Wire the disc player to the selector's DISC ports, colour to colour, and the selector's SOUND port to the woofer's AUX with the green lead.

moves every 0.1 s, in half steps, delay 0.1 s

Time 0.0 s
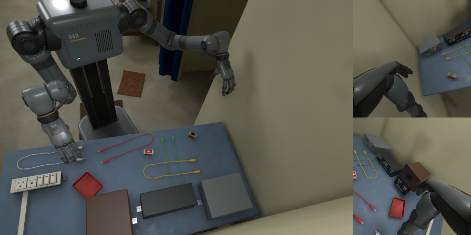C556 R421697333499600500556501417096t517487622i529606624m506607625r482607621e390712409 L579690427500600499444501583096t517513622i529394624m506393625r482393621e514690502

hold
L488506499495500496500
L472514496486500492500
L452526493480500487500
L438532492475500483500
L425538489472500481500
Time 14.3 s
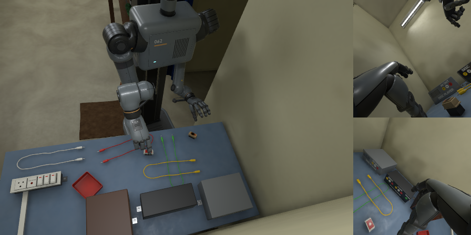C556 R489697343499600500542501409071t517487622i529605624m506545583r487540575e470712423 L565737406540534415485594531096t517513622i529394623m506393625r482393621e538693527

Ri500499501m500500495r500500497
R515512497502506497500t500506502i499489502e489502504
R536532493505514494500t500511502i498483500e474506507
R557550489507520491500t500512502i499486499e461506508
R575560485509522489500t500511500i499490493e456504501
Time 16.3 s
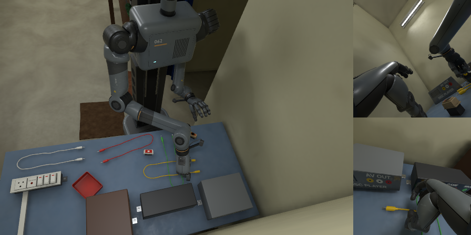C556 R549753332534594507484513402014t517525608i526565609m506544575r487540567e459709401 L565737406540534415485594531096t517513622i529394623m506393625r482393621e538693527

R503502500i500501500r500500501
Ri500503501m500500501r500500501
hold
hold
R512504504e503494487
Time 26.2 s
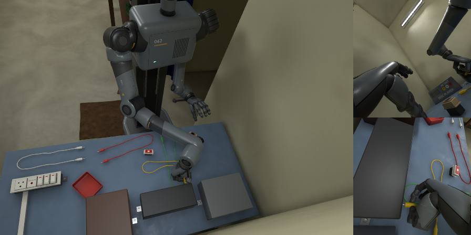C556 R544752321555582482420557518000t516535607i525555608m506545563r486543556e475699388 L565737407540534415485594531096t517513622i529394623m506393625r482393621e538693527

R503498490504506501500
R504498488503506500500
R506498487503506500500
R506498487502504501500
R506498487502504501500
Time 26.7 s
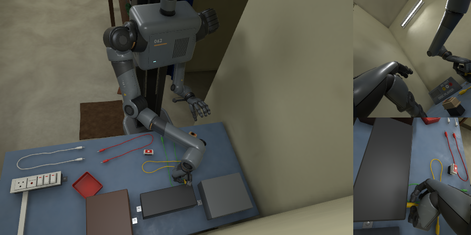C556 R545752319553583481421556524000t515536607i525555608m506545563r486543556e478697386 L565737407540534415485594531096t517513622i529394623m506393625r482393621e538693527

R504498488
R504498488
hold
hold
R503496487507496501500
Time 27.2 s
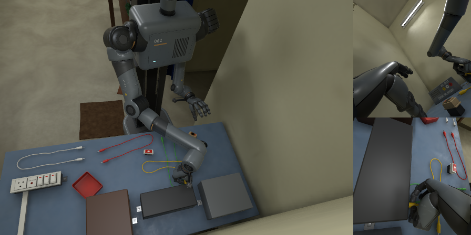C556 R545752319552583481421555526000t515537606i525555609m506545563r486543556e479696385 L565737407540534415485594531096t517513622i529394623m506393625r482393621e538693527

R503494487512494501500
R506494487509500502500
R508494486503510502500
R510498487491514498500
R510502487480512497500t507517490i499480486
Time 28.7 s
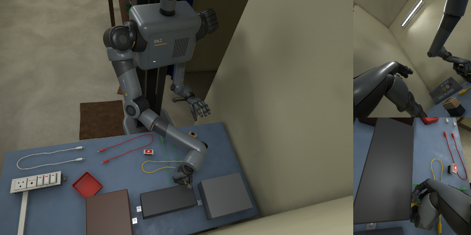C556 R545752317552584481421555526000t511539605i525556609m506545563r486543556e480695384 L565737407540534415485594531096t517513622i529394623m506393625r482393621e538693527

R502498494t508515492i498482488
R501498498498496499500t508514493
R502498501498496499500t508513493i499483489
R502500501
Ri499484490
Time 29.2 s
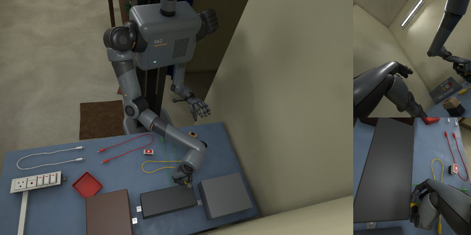C556 R545752318553583481421556524000t512538606i525556609m506545563r486543556e479696385 L565737406540534415485594531096t517513622i529394623m506393625r482393621e538693527

Rt507513494
R503500500500498500500
Rt505509495i499488493
R500500500t502503499i500495498
Rt500499500i500501500
Rt500499500
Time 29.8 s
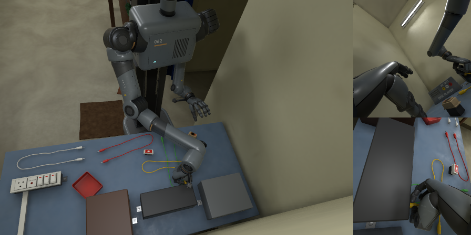C556 R545752318553583481421556524000t512537606i525556609m506545563r486543556e478696385 L565737406540534415485594531096t517513622i529394623m506393625r482393621e538693527

Rt500498500i500502500
Rt500498499i500502499
Rt501495500i500505499m500499502r500499502
Rt503495500i500505499m500499506r500499505
Rt504496501r500499505
Rt504498501i500501500m500500506r500499505
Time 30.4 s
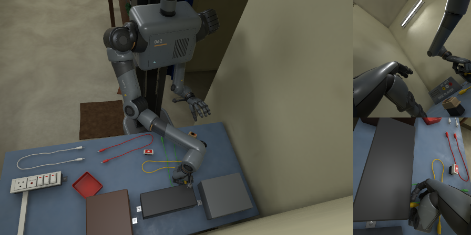C556 R545752318553583482421556523005t514532606i525562609m506544567r487542559e478696385 L565737406540534415485594531096t517513622i529394623m506393625r482393621e538693527

Rm500500506r500499505
Rt502500501m500500505r500499504
Rm500500504r500499504
hold
R498498499
R496492499t502500500
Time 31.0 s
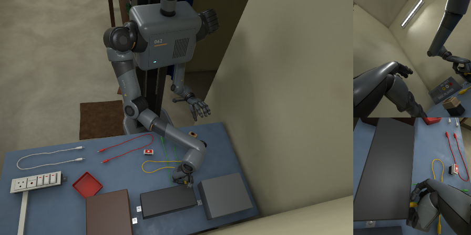C556 R545752318553583482420556523006t517531608i525563609m506544575r487540566e478696385 L565737407540534415485594531096t517513622i529394623m506393625r482393621e538693527

R489484501
R481476511
R476472521
R475476539t499500500
R476482553t499500500
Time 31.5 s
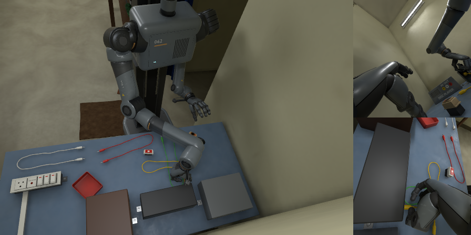C556 R542748320553583481421556523006t518531608i525563609m506544575r487540567e474699387 L565737406540534415485594531096t517513622i529394623m506393625r482393621e538693527

R478488564e465530538
R481492564
R485496552
R492500537
R495502522
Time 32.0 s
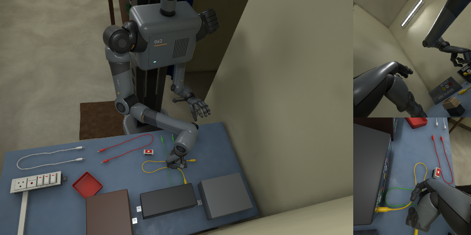C556 R536744335553583481421556523006t517531608i525563609m506544575r487540567e466706396 L565737406540534415485594531096t517513622i529394623m506393625r482393621e538693527

R497502510
R499500504
hold
hold
R499500502
hold
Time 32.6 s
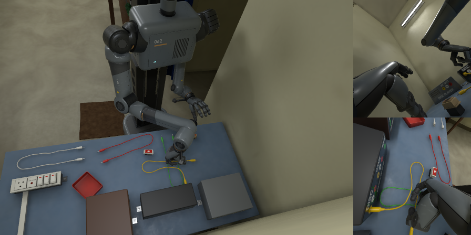C556 R535744338553583482420556523006t517531608i525563609m506544575r487540567e465707399 L565737406540534415485594531096t517513622i529394623m506393625r482393621e538693527

hold
R502496501498490503500t500496500i500503500
R502492501497480508500
R503490502495472509500
R506490505495468509500
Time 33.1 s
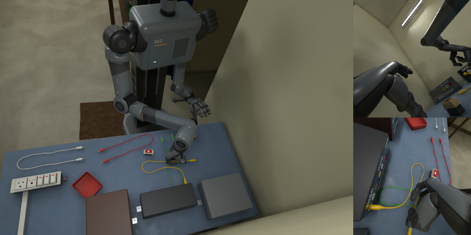C556 R535744339552584484418554517010t517528608i526565609m506544575r487540567e465707398 L565737406540534415485594531096t517513622i529394623m506393625r482393621e538693527

R508490506494466511500e490490477
R508492506493466509500e487488477
R509496507493466509500
R509498507493466509500
R509500507491466508500
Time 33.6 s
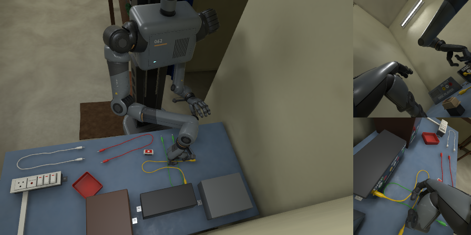C556 R537742341547588495412546487011t517527608i526565609m506544575r487540567e462704393 L565737406540534415485594531096t517513622i529394623m506393625r482393621e538693527

R511502509489466507500
R511504509491464505500
R509506507491464505500
R509508507491466505500
R509508507488466506500e482492484
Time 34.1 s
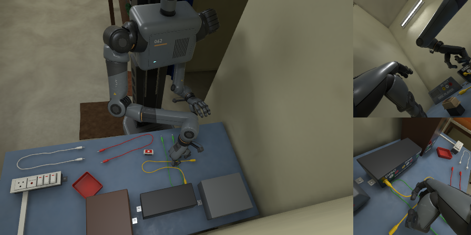C556 R540743343542591502419538456011t517527608i526565609m506544575r487540567e459703389 L565737406540534415485594531096t517513622i529394623m506393625r482393621e538693527

R509510507489466504500e480492484
R508512509489466504500e479492488
R508514506489466501500e477492490
R508514506487466500500
R506514505487466500500
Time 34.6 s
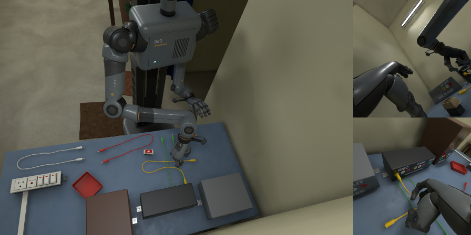C556 R542746345537593504436529429011t517527608i526565609m506544575r487540567e454701386 L565737406540534415485594531096t517513622i529394623m506393625r482393621e538693527

R506516505489466501500
R506518505488466499500
R505518504488466499500
R505516504488468499500
R503514502490472497500e477488490
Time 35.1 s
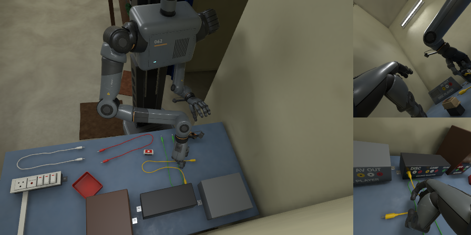C556 R544750346535594505462519409011t517527608i526566609m506544575r487540567e447699384 L565737406540534415485594531096t517513622i529394623m506393625r482393621e538693527

R502514501494478498500
R503510500497486498500
R502508501497492498500
R502506501498496499500
R500504500498498499500
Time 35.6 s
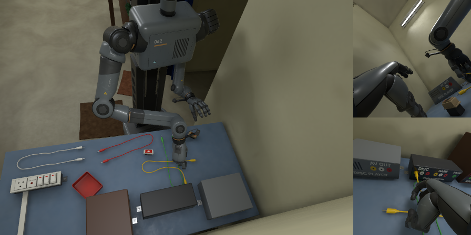C556 R544753347535593506480514403011t517527608i526566609m506544575r487540567e443697383 L565737406540534415485594531096t517513622i529394623m506393625r482393621e538693527

R500502500500498500500
hold
hold
R512504501
R525508507500502500500
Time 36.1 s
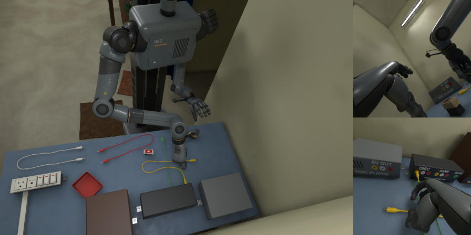C556 R545754347535593506481514403011t517527608i526566609m506544575r487540567e443697383 L565737406540534415485594531096t517513622i529394623m506393625r482393621e538693527

R535512510
R537518511499502502500
R535522510498504499500
R528526507e532506505
R516526505e522502502
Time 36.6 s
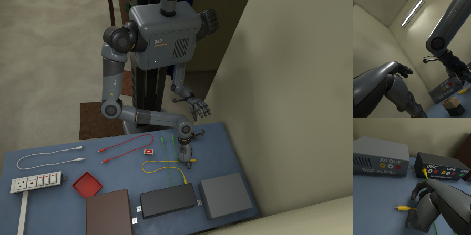C556 R553758349535593505479513403011t517527608i526566609m506544575r487540567e452700384 L565737406540534415485594531096t517513622i529394623m506393625r482393621e538693527

R508524503500500500500
R502520501
R502514501
hold
Ri500501501
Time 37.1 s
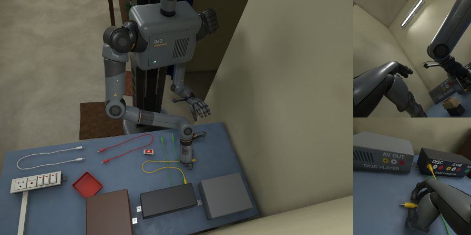C556 R555763349536593505478513403011t517527608i526565608m506544575r487540567e455700385 L565737406540534415485594531096t517513622i529394623m506393625r482393621e538693527

hold
Ri500501502
Rt500503500i500499501
Rt500505500i500496501
hold
R502504504i500496501
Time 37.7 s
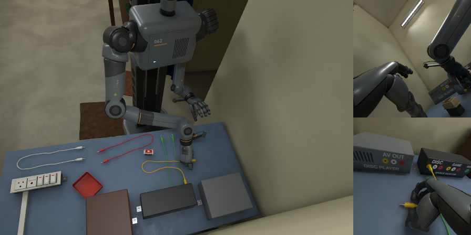C556 R555763349536593504478513403009t517529608i526564608m506544575r487540567e455700385 L565737406540534415485594531096t517513622i529394623m506393625r482393621e538693527

Ri500496501
Rt500501500i500496501
Rt500501500i500495500
R500498503t500503500i500495500
R500490503t500501500i500500501
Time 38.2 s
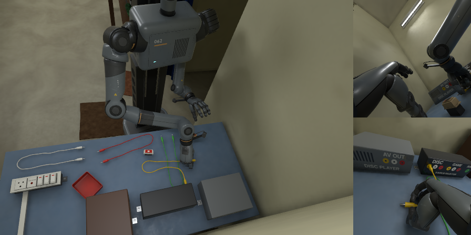C556 R556763350536593504478513403002t518532608i525558609m506544575r487540567e456700385 L565737406540534415485594531096t517513622i529394623m506393625r482393621e538693527

R500480500t501505497i500496497m500500499r500500499
R498472499t501509495i499492494m500500497r500500497
R500466500t501506497i500494496
R500466500t501506498i500494498m500500497r500500497
R500478500m500500497r500500497
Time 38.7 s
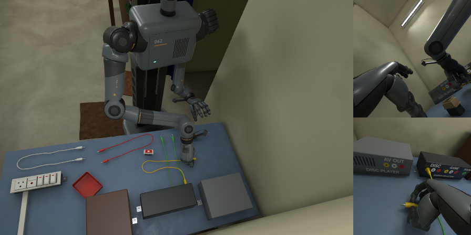C556 R556758350536593505479513403000t517534607i525556608m506544572r487540564e455700385 L565737406540534415485594531096t517513622i529394623m506393625r482393621e538693527

Rm500500497r500500497
Rm500500497r500500497
hold
R500500500502502501500m500500497r500500497
R502492501506508502500
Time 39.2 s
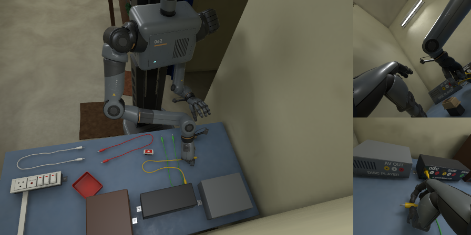C556 R556755350536593505478514403000t517534607i525555609m506544568r487540560e454699384 L565737406540534415485594531096t517513622i529394623m506393625r482393621e538693527

R503482502512516501500e518498496
R506476502516524502500m500500497r500501498
R507472501519528502500
R509472502520530500500
R510474503521530499500m500501499r500502499
